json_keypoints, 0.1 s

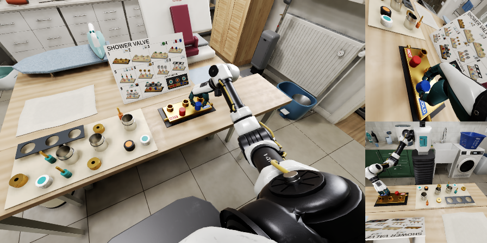R 540 -400 62, -1 -1 -100, 73 68 -1, 28, tips 15 25 124, 24 68 125, 6 68 126, -10 41 66, -21 39 60. Base. Camera 81 -42 630, 54 -32 -78, -48 -88 2
{"arm": {"points": [540.8, -399.2, 181.8, 522.4, -416.3, 62.0, 557.8, -383.3, 61.7], "thumb": [14.8, 24.6, 124.0], "index": [23.8, 68.0, 125.1], "middle": [6.3, 67.9, 125.6], "ring": [-9.8, 40.8, 66.3], "little": [-21.4, 39.3, 59.8]}, "base": [0.0, 0.0, 0.000]}

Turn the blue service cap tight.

{"arm": {"points": [541.0, -399.7, 180.9, 526.0, -403.8, 61.0, 554.7, -396.3, 60.8], "thumb": [18.2, 55.8, 113.0], "index": [21.8, 53.8, 121.1], "middle": [5.3, 52.8, 119.1], "ring": [-9.8, 40.8, 63.8], "little": [-20.9, 39.3, 57.3]}}
